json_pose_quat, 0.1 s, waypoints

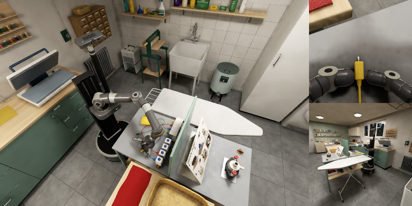R 679 -27 888, -22 -54 -81, -97 22 12, 16, tips 0 -21 157, 30 124 157, 0 18 160, -30 121 160. Base. Camera 1153 -302 2134, -47 46 -75, 73 68 -4
{"arm": {"position": [0.679, -0.027, 0.888], "rotation": [0.268, 0.609, -0.732, 0.144], "gripper": 0.016, "thumb": [0.000, -0.021, 0.157], "index": [0.030, 0.124, 0.157], "middle": [0.000, 0.018, 0.160], "ring": [-0.030, 0.121, 0.160]}, "base": [0.000, 0.000, 0.000]}

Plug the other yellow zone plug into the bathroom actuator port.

{"arm": {"position": [0.678, -0.027, 0.886], "rotation": [0.273, 0.603, -0.736, 0.140], "gripper": 0.008, "thumb": [0.000, -0.018, 0.158], "middle": [0.000, 0.013, 0.160], "ring": [-0.030, 0.126, 0.156]}, "base": [0.000, 0.000, 0.001]}
